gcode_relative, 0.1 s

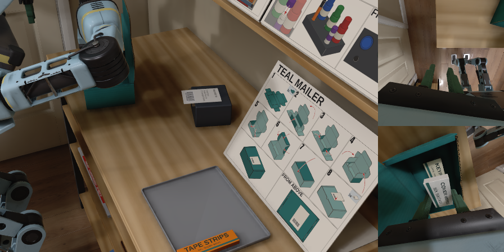R 465 -6 946, 9 30 -95, -95 32 1, 49. L 328 341 983, 1 0 -100, -25 -97 0, 30. Base. Camera 107 -1347 1667, 37 72 -59, 89 -45 0

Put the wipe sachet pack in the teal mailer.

T1 G91 G1 X0.8 Y2.6 Z-0.7 A-0.1 B-0.2 C0.5 S42.6
